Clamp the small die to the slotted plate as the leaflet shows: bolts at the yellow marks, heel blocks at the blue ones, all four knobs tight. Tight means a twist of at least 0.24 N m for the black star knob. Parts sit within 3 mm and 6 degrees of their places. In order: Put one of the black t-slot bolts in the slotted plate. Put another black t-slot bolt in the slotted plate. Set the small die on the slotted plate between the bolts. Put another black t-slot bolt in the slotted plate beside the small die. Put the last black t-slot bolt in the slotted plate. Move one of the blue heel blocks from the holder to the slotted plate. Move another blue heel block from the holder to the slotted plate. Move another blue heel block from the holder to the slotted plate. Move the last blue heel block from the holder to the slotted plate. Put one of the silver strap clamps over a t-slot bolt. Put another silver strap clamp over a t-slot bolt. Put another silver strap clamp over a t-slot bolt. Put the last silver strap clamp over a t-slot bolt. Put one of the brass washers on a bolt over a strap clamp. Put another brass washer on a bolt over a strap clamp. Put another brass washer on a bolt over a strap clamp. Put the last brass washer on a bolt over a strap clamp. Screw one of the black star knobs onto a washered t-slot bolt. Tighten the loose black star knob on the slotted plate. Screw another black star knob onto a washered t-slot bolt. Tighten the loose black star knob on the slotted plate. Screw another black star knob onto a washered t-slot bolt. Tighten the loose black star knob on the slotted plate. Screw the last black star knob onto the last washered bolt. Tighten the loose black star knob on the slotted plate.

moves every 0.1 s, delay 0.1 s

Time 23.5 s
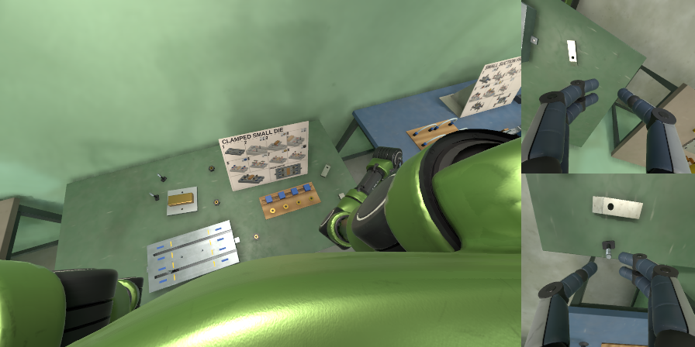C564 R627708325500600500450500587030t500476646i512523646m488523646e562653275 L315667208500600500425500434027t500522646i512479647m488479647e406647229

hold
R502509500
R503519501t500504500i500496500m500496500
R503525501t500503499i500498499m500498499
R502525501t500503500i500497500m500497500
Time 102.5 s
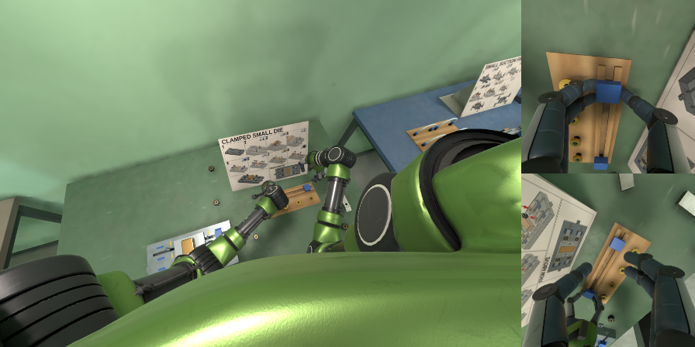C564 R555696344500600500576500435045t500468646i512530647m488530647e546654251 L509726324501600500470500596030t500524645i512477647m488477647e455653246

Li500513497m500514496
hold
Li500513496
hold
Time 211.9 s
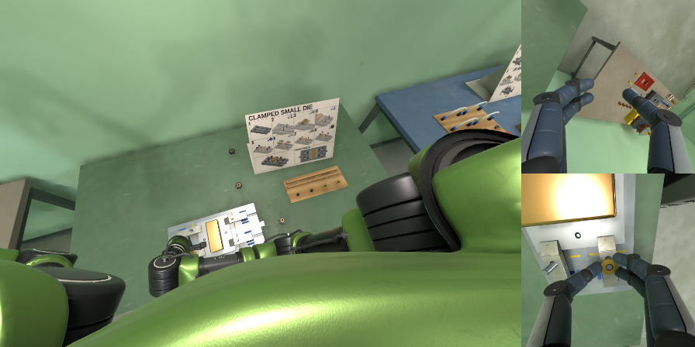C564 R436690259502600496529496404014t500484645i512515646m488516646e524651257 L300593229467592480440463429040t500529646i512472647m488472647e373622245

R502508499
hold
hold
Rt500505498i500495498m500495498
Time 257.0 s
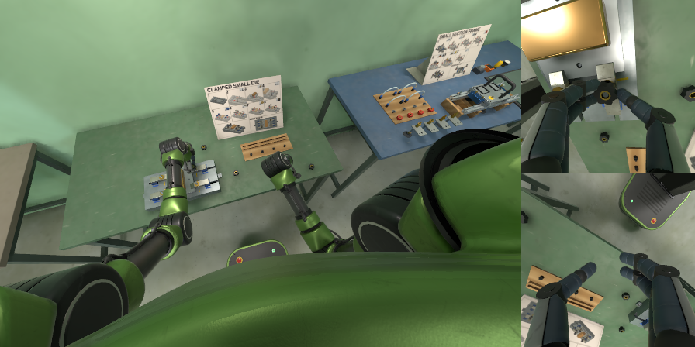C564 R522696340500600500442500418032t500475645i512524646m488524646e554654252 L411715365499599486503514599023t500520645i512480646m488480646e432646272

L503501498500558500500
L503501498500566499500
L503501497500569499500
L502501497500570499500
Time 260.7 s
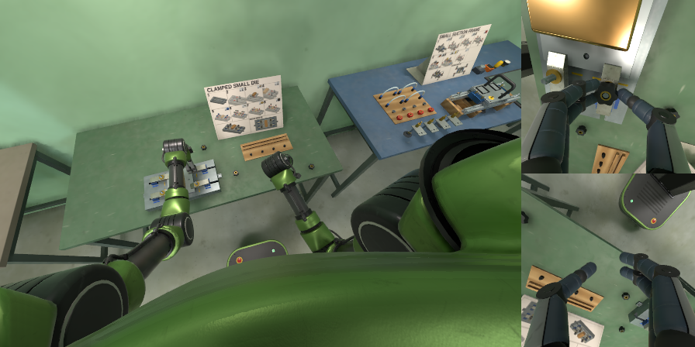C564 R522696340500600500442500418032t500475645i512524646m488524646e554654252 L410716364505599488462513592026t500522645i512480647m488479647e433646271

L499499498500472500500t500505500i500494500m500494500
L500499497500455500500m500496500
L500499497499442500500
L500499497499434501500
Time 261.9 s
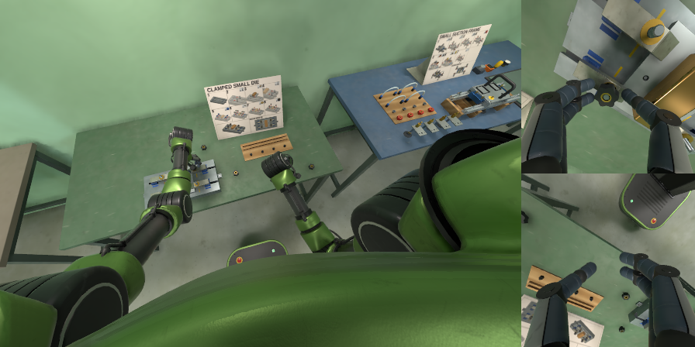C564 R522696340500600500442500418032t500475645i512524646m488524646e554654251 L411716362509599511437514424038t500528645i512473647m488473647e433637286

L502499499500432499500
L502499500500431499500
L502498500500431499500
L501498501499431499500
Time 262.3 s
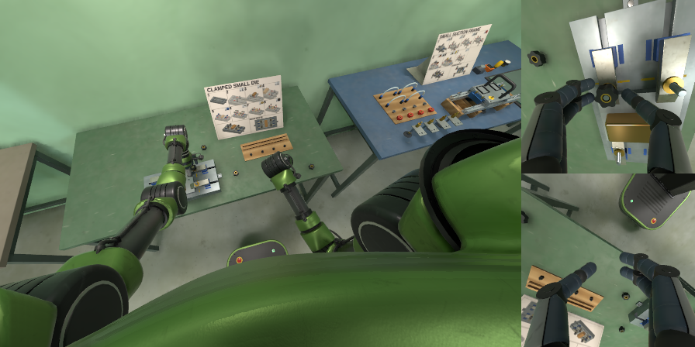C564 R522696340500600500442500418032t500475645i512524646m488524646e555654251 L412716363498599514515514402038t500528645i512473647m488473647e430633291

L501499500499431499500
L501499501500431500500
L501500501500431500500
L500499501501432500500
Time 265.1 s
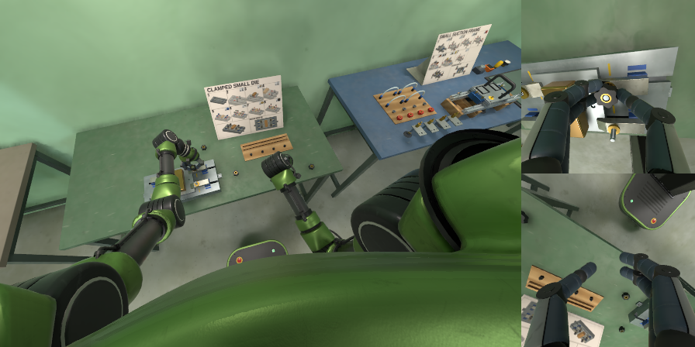C564 R522696340500600500442500418032t500475645i512524646m488524646e555654251 L412716364486599502598514487021t500520645i512484646m488480647e427637285

L501499496500568500500t500492498
L501499496500568500500
L500499496499568500500
L500499497499569500500
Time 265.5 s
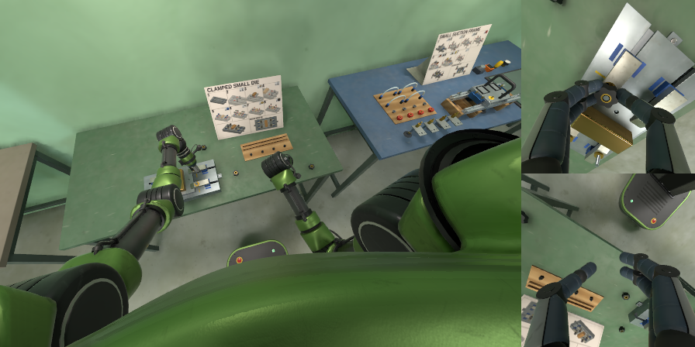C564 R522696340500600500442500418032t500475645i512524646m488524646e555654251 L412716363491599511564514425021t500520645i512484646m488480647e427634289

L499499497499569500500
L499499497500569500500
L498499497500569500500
L498499498500569501500
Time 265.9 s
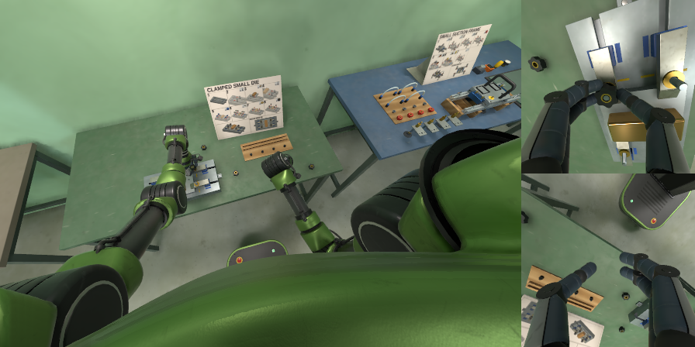C564 R522696340500600500442500418032t500475645i512524646m488524646e555654251 L412716363503599514486514402021t500520645i512484646m488481647e429632292

L498499499500569501500
L498499499500569501500
L498499500500569500500
L498499500500568500500
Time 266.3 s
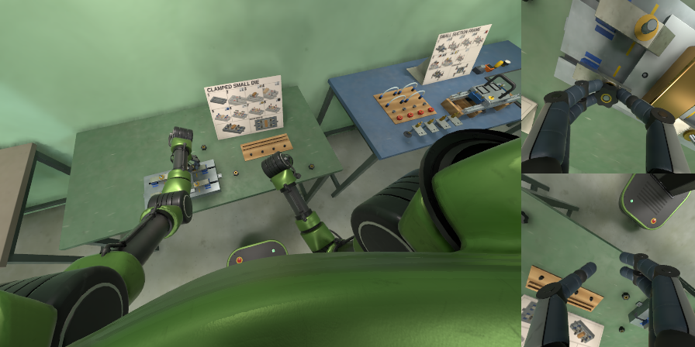C564 R522696340500600500442500418032t500475645i512524646m488524646e554654251 L411716363512599507418514445021t500520645i512484646m488481647e433637286

L499499500501568500500
L499499501501569500500
L500499501501569500500
L500499501501569500500
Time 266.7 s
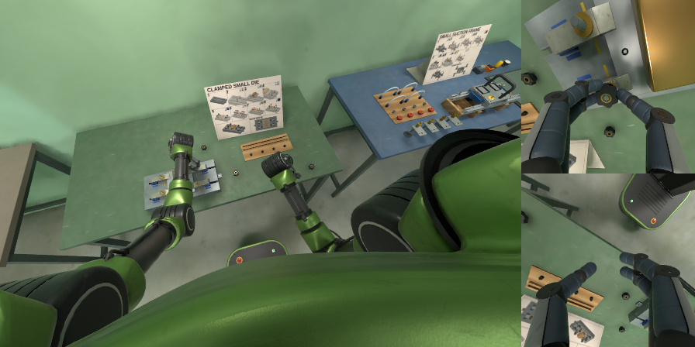C564 R522696340500600500442500418032t500475645i512524646m488524646e555654251 L410716363514599496404515525021t500520645i512484646m488481647e435642278

L500499501502567500500
L500499501502558500500
L501499501502546500500
L501499500501528500500
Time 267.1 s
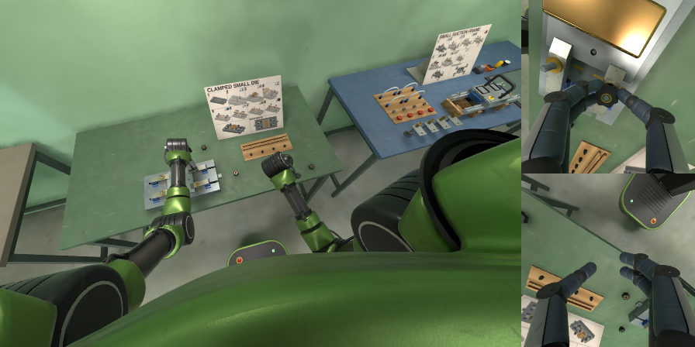C564 R522696340500600500442500418032t500475645i512524646m488524646e555654251 L410716364507599488449514585021t500520645i512484646m488481647e434645272

L500499500
hold
hold
hold
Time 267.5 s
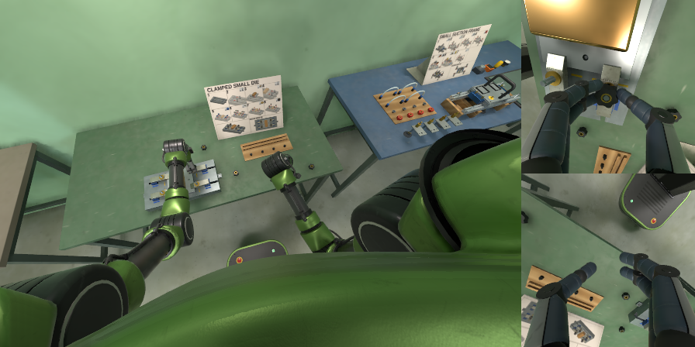C564 R522696340500600500442500418032t500475645i512524646m488524646e554654251 L410716364505599487464514592021t500520645i512484646m488481647e433646271

L501499499500499500500t500496499i500502500m500504499
L500499499500498500500t500500499i500500501m500501500
L500499499500497500500t500502500i500498500m500498500
L500499499500495500500t500503500i500497500m500497500
L500499498500485500500t500504500i500496499m500496500
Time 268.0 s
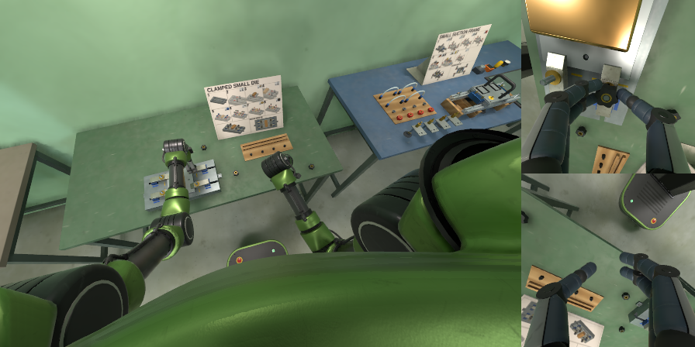C564 R522696340500600500442500418032t500475645i512524646m488524646e554654251 L410716364505599487462514592023t500521645i512483647m488479647e433646271

L500499497500473500500t500506500i500491500m500494500
L500499497500457500500
L500499497500445500500
L500499497500437501500i500497500
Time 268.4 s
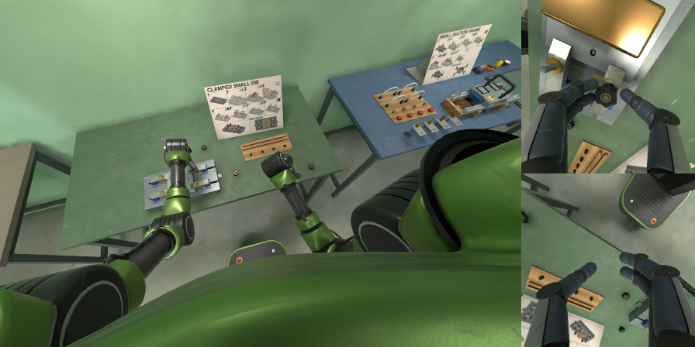C564 R522696340500600500442500418032t500475645i512524646m488524646e555654251 L410716363509599489438514577035t500527645i512476646m488474647e434646272

L501500497500434501500
L501499498500433501500
L501499497500433500500
L501498498499433500500
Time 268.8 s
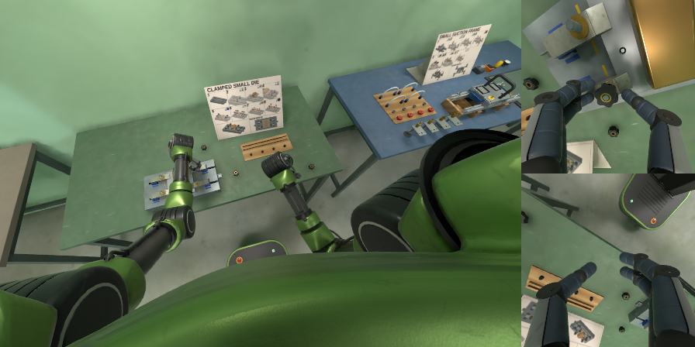C564 R522696340500600500442500418032t500475645i512524646m488524646e554654251 L411717363514599499402514511038t500528645i512474646m488473647e435643278

L502499497499434500500
L503499498499434500500
L503499498499434500500
L503498499499434500500
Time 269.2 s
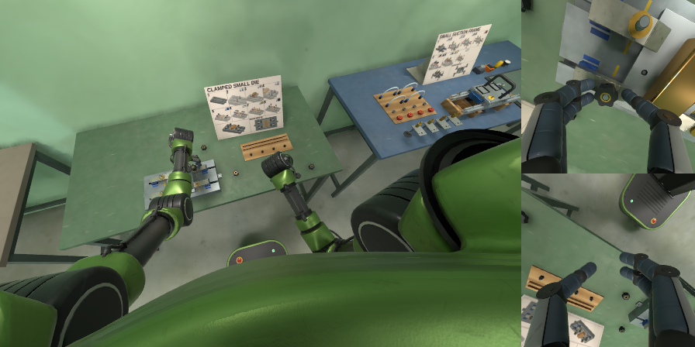C564 R522696340500600500442500418032t500475645i512524646m488524646e554654251 L411716362511599509425514436038t500528645i512473646m488473647e433638286

L502498499499434500500
L502499500499434500500
L502499500500434500500
L501499501500433499500
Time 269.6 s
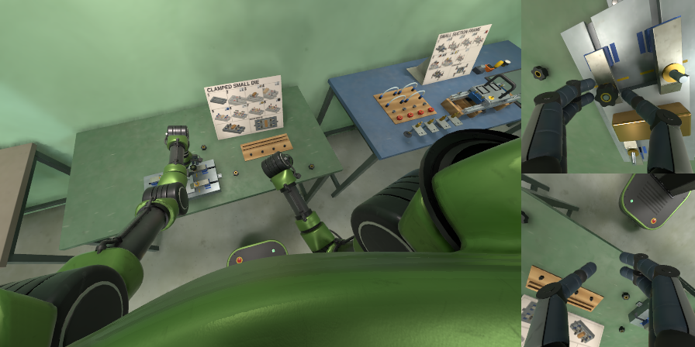C564 R522696340500600500442500418032t500475645i512524646m488524646e555654251 L412716363500599514495514401038t500528645i512473646m488473647e430633291

L501499500500433499500
L501499501500433499500
L500499500500434500500
L500499501500434500500
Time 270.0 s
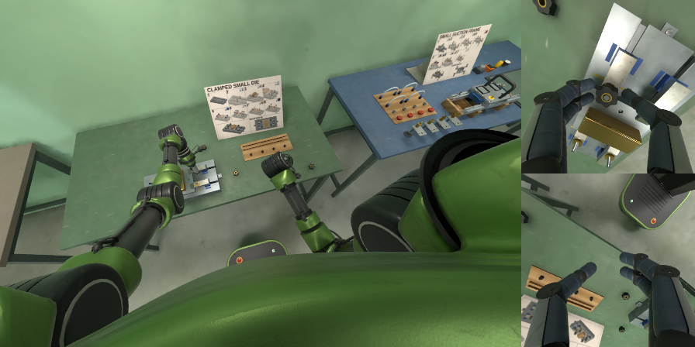C564 R522696340500600500442500418032t500475645i512524646m488524646e555654251 L412716363490599510569514429038t500528645i512473646m488473647e427633291

L499499501500434500500
L499499501501434499500
L499499500501434499500
L499499500501434500500
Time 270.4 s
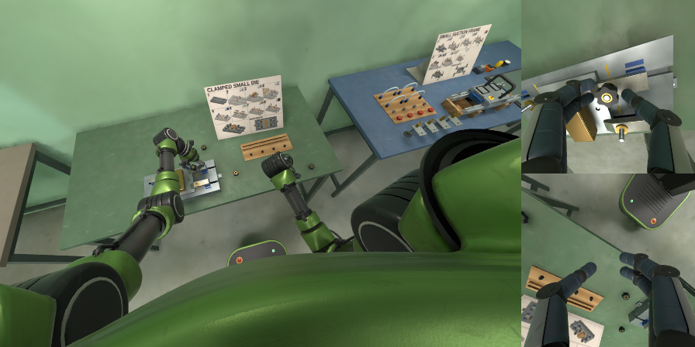C564 R522696340500600500442500418032t500475645i512524646m488524646e555654251 L412716364486599498598514511038t500528645i512473646m488473647e427639282

L499499499500435500500
L499499499501444500500
L499499499501456500500t500496500i500504500m500505499
L500500500501474500500m500506499
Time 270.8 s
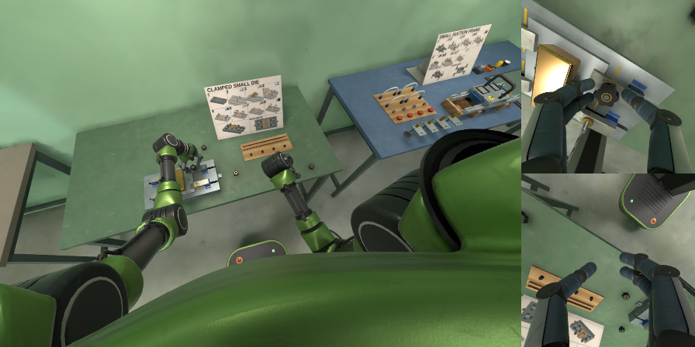C564 R522696340500600500442500418032t500475645i512524646m488524646e555654251 L411716364491599490570514570038t500528645i512473646m488473647e429643276

Lt500496500i500504500m500506500
L501500499t500496500i500504500m500505500
L500499498500501501500t500496500i500504500m500504500
L500499498500502501500t500496500i500504500m500505500
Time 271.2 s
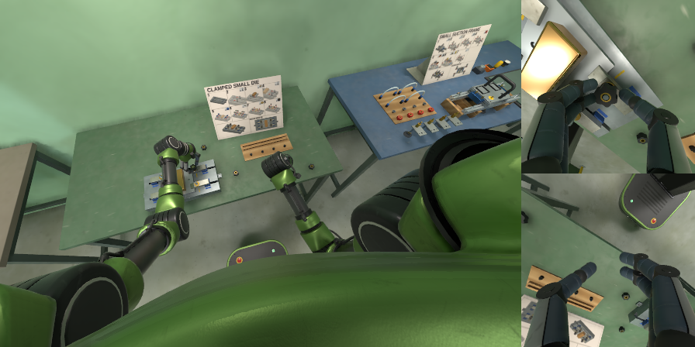C564 R522696340500600500442500418032t500475645i512524646m488524646e554654251 L411716365494599489552513584029t500524645i512478646m488478647e430644274

Lt500496500i500504500m500499500
L501499499500502500500t500501500i500504500m500499500
L501499499500504500500i500504500
L501499499500514500500t500499500i500499500m500501500
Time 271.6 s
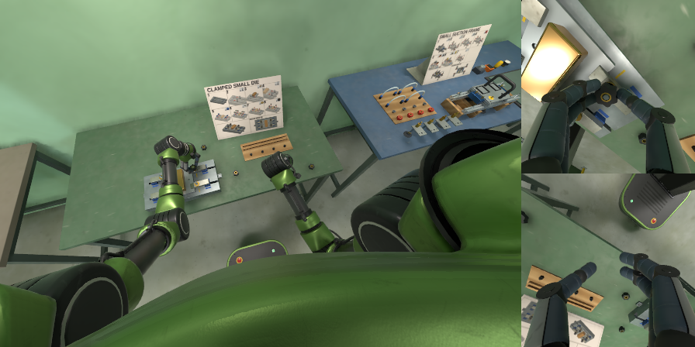C564 R522696340500600500442500418032t500475645i512524646m488524646e554654251 L411716364493599489554514583024t500521645i512482646m488478647e430644274

L501500499500526500500t500495499i500502499m500504499
L502500499500543500500
L502499498500556500500
L502499497500563499500t500496499m500504499
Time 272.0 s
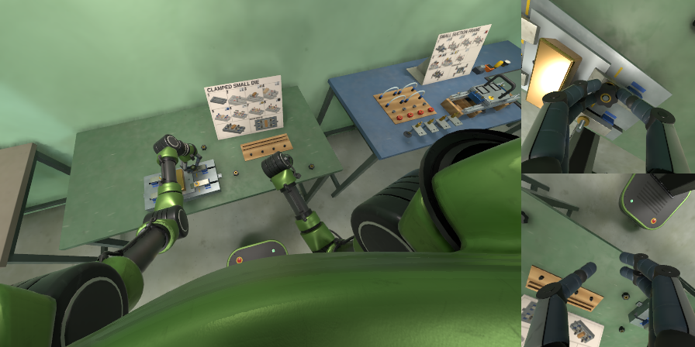C564 R522696340500600500442500418032t500475645i512524646m488524646e555654251 L411716364489599491574514565023t500520645i512482646m488479647e429643276

L502499497500566499500t500495498i500503499m500505498
L502499497500566499500t500494498
L502499497500567500500t500494498i500504499m500506498
L501499497499566500500t500493498
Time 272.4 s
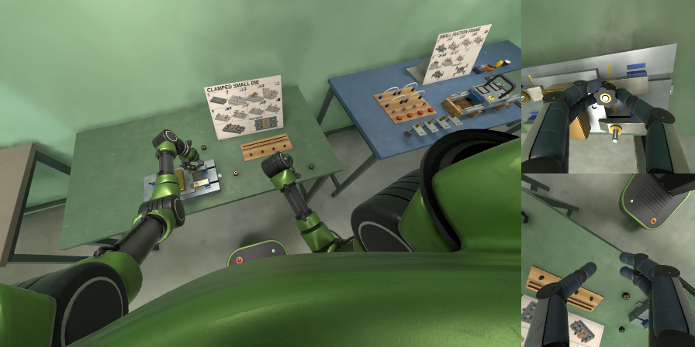C564 R522696340500600500442500418032t500475645i512524646m488524646e554654251 L412716364486599501599514493022t500520645i512483646m488479646e427638284

L501499497499566500500i500505499m500507498
L500499496499566500500t500492498m500508498
L500499496500566500500
L499499497500566500500
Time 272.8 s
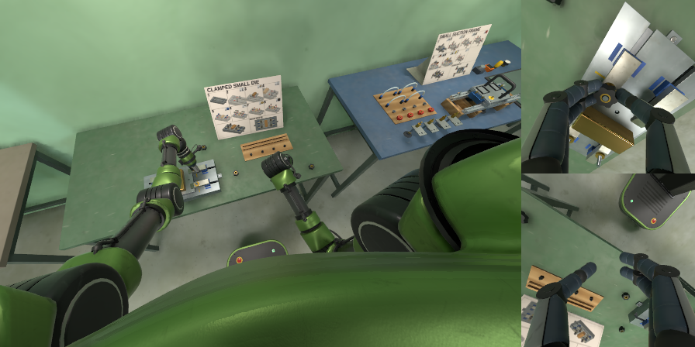C564 R522696340500600500442500418032t500475645i512524646m488524646e555654251 L412717363491599511563514424021t500519645i512483646m488479646e427633291

L499499497499567500500
L499499498499567500500
L499499498500567500500
L498499498500566501500
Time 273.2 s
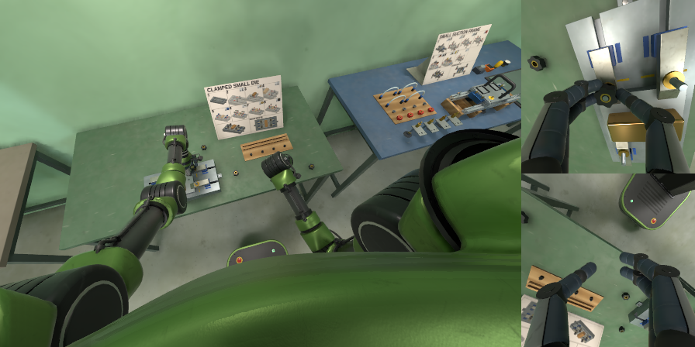C564 R522696340500600500442500418032t500475645i512524646m488524646e555654251 L412716363502599514488514402021t500519645i512483646m488479646e430633292

L498499498500566501500
L498499499500566501500
L498499500500567500500
L498499500501567500500
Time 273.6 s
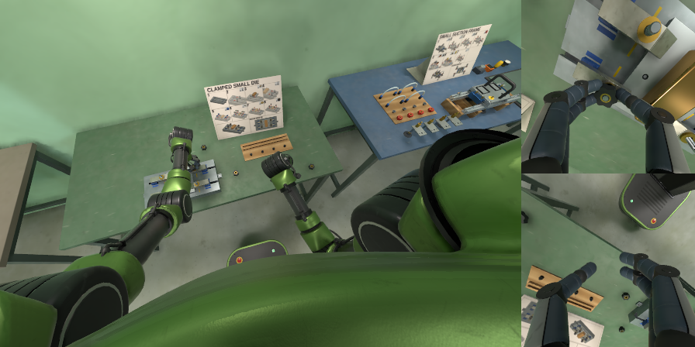C564 R522696340500600500442500418032t500475645i512524646m488524646e554654251 L411716363512599508420514441021t500519645i512483646m488479646e433637286

L499499501501567500500
L499499501501566501500
L500499501501566501500
L500499501501566500500
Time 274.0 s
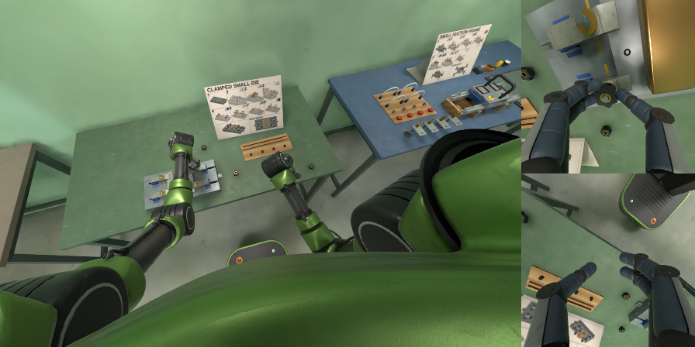C564 R522696340500600500442500418032t500475645i512524646m488524646e555654251 L410716363514599497403515518021t500519645i512483646m488479646e435643278

L500499501501564500500
L500499501501556500500
L500499501501544500500
L500499500501527500500
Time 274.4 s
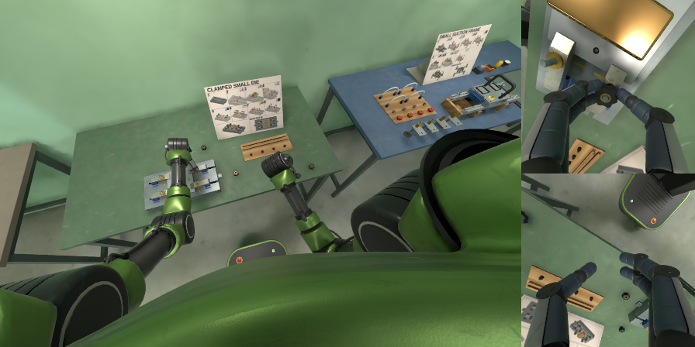C564 R522696340500600500442500418032t500475645i512524646m488524646e555654251 L410716364508599488443514581021t500519645i512483646m488479647e434645272

L500499499501513500500
hold
hold
hold
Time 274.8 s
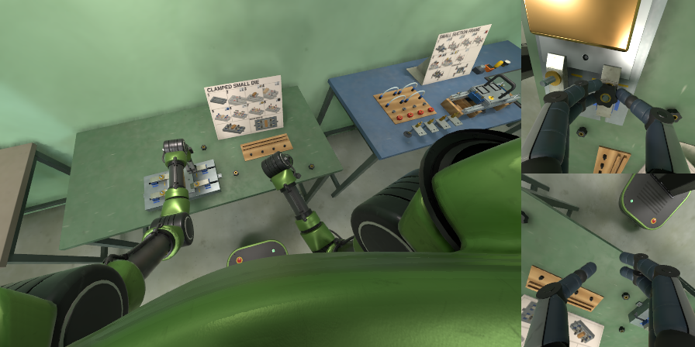C564 R522696340500600500442500418032t500475645i512524646m488524646e555654251 L410716364505599487464514592021t500519645i512483646m488479647e433646271

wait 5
L501499498500499500500t500496499i500503499m500504499
L501499498500498500500t500499500i500501500m500501500
L501499499500497500500t500502500i500498500m500498500
L500499499500495500500t500503500i500497500m500497500
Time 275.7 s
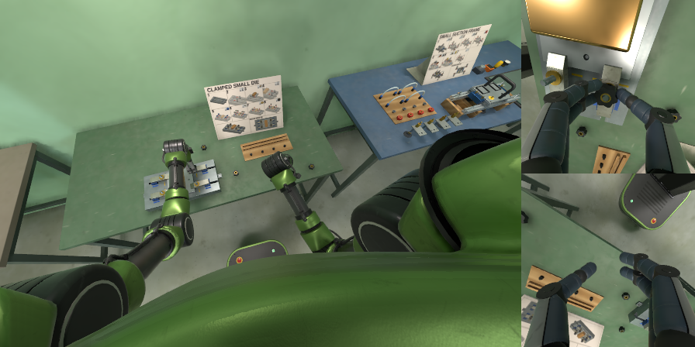C564 R522696340500600500442500418032t500475645i512524646m488524646e555654251 L410716364505599487463514592022t500520646i512483646m488479647e434646271

L500499498500485500500t500504500i500495500m500496500
L500499498500473500500t500506500i500491500m500494500
L500499497500457500500m500496500
L500499497500444500500t500504500
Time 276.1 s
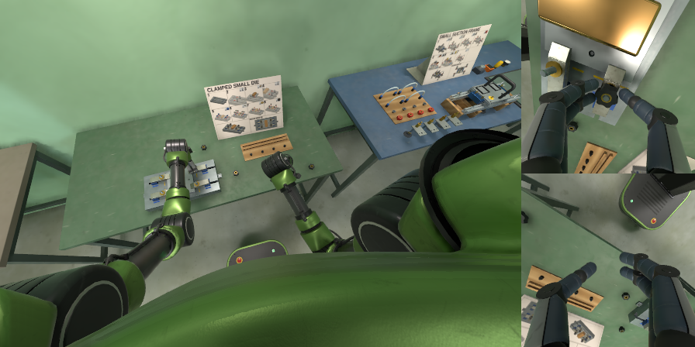C564 R522696340500600500442500418032t500475645i512524646m488524646e555654251 L410716363508599489444514582033t500525646i512477646m488474647e434646271

L500499497500436501500
L500499497500434501500
L501499498500433501500
L501499497499433500500
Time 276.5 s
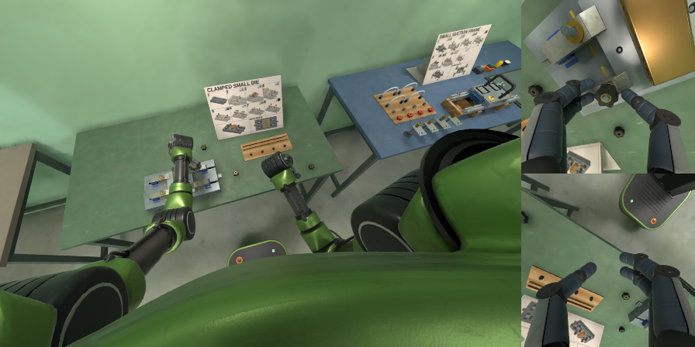C564 R522696340500600500442500418032t500475645i512524646m488524646e554654251 L411716363514599498403514520038t500528646i512473646m488473647e435644276

L502499498499433500500
L502499498499434500500
L502499498499434500500
L502499498499434500500
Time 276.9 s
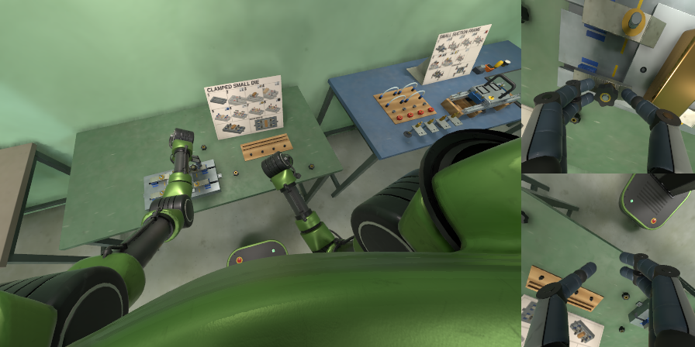C564 R522696340500600500442500418032t500475645i512524646m488524646e554654251 L411717362512599508419514443038t500528646i512473646m488473647e434639284

L502499498499433500500
L502498499499433500500
L502498500499433500500
L502499500500434500500
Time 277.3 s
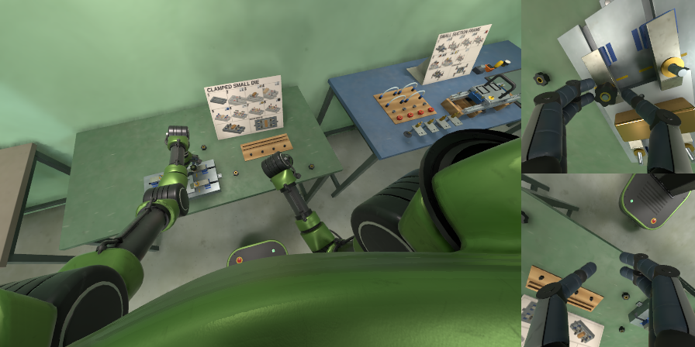C564 R522696340500600500442500418032t500475645i512524646m488524646e555654251 L412716362502599514486514402038t500528646i512473646m488473647e431634290

L502499500500434500500
L502499500500434499500
L501499501500433499500
L500499501500433499500
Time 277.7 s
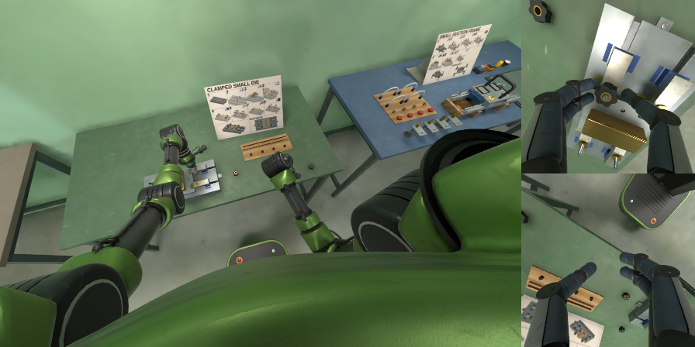C564 R522696340500600500442500418032t500475645i512524646m488524646e555654251 L412716363491599511562514423038t500528646i512473646m488473647e428633291

L500499501500433500500
L499499501500433500500
L499499500500433500500
L499499500501434500500
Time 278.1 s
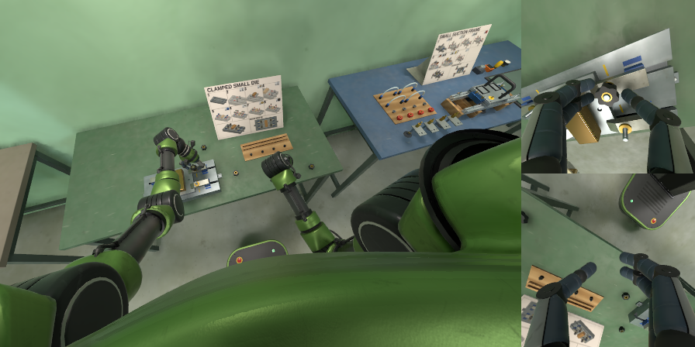C564 R522696340500600500442500418032t500475645i512524646m488524646e555654251 L412716364486599500599514493038t500528646i512473646m488473647e427637286

L499499500501434500500
L498499500501435500500
L499499500501444500500
L499500500501456500500t500496500i500504500m500505500
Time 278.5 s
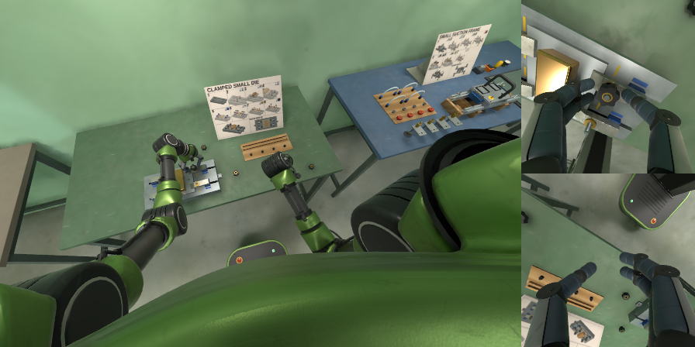C564 R522696340500600500442500418032t500475645i512524646m488524646e555654251 L411716364490599490574514566038t500528646i512473646m488473647e429642278

L500500499501474500500t500495500i500505500
Lt500495500m500505500
Lt500495500i500505500m500506500
L501499499500501501500t500495500i500505500m500505500
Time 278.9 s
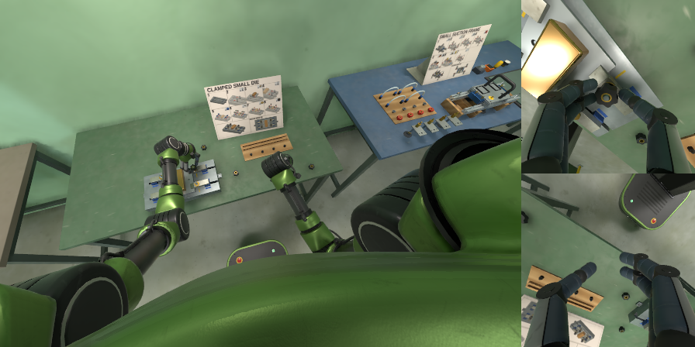C564 R522696340500600500442500418032t500475645i512524646m488524646e554654251 L411716364494599488550513586029t500523646i512477646m488477647e430644274

L501499499500502501500t500495500m500505500
L501499499500502500500t500500499i500505500m500501500
L500499499500502500500t500501499i500505500
L500499499500502500500
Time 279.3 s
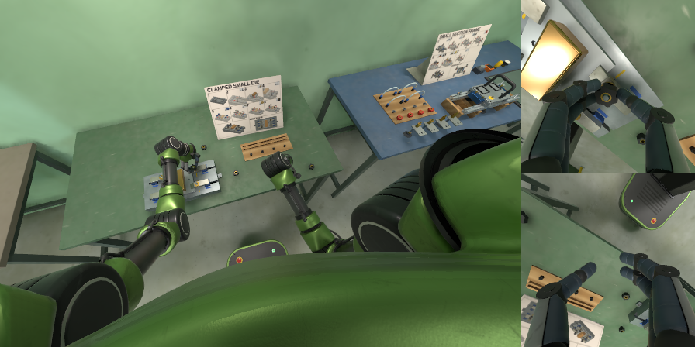C564 R522696340500600500442500418032t500475645i512524646m488524646e554654251 L411716364493599488552514585023t500521646i512482647m488479647e430644274

Lt500499500i500500499m500503499
L501499499500502500500t500489497i500506498m500510497
L501499499500510500500t500480493i500512495m500516494
L501499499500522500500t500477490i500516494m500519493
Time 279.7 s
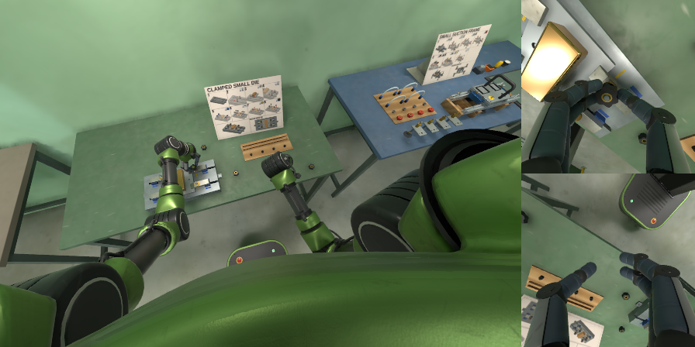C564 R522696340500600500442500418032t500475645i512524646m488524646e555654251 L411716364493599488554514583021t500520645i512484646m488481647e430644274

L502499498500536500500t500478490
L502499498500547500500t500478490i500516493m500521492
L502499498500553499500i500517493
L502499497500555499500t500478490
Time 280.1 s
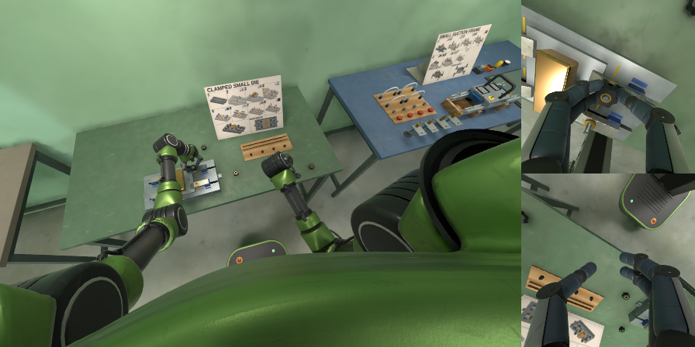C564 R522696340500600500442500418032t500475645i512524646m488524646e555654251 L412717364488599493584514552019t500518644i512485646m488481647e429642277

L502499497500556499500t500477489m500522491
L502499497500555500500t500476489i500518493
L502499497500547500500
L501499497499537499500
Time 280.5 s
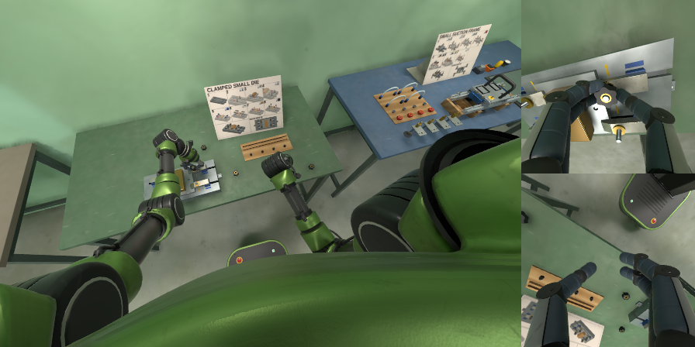C564 R522696340500600500442500418032t500475645i512524646m488524646e555654251 L412717364486599502598514488018t500518644i512486646m488481647e427638283

L501498497499522499500
hold
L501499498500503500500
Lt500474487i500520491m500525489
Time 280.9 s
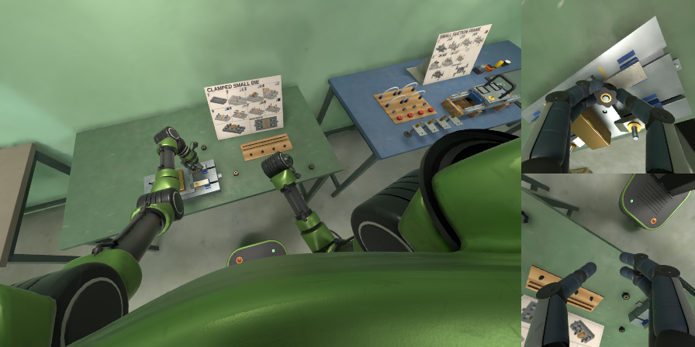C564 R522696340500600500442500418032t500475645i512524646m488524646e555654251 L412717363488599505592513462018t500518644i512485646m488481647e427635287

Lt500471485i500522489m500527488
hold
hold
Lt500472485i500522490
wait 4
